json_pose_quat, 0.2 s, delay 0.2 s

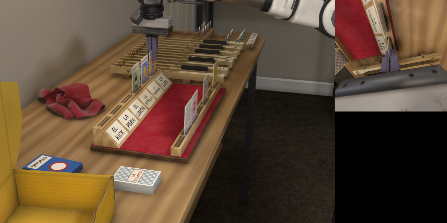R 695 -292 113, 1 -1 -100, 98 -18 1, 1. Camera 481 1185 571, 11 -91 -39, -99 -11 -1
{"arm": {"position": [0.695, -0.292, 0.113], "rotation": [0.004, 0.768, 0.640, 0.000], "gripper": 0.001}}

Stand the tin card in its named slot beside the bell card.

{"arm": {"gripper": 0.022}}
